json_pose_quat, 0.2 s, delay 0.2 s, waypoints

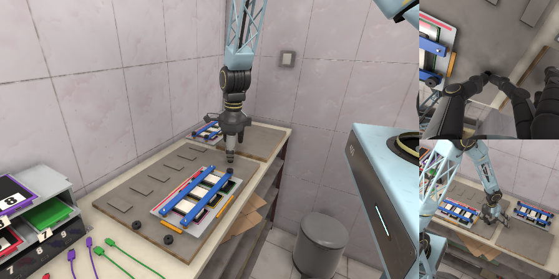R 489 -265 47, -1 1 -100, 20 -98 -1, 0, tips 0 -13 175, 30 117 163, 0 9 178, -30 116 164. Camera 309 418 447, 33 -84 -43, -93 -37 1
{"arm": {"position": [0.489, -0.265, 0.047], "rotation": [0.003, -0.995, -0.102, 0.003], "gripper": 0.000, "thumb": [0.000, -0.013, 0.175], "index": [0.030, 0.117, 0.163], "middle": [0.000, 0.009, 0.178], "ring": [-0.030, 0.116, 0.164]}}

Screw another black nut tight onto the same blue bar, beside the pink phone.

{"arm": {"position": [0.489, -0.265, 0.058], "rotation": [0.003, -0.995, -0.100, 0.003], "thumb": [0.000, -0.005, 0.172], "index": [0.030, 0.104, 0.172], "middle": [0.000, -0.004, 0.172], "ring": [-0.030, 0.104, 0.172]}}
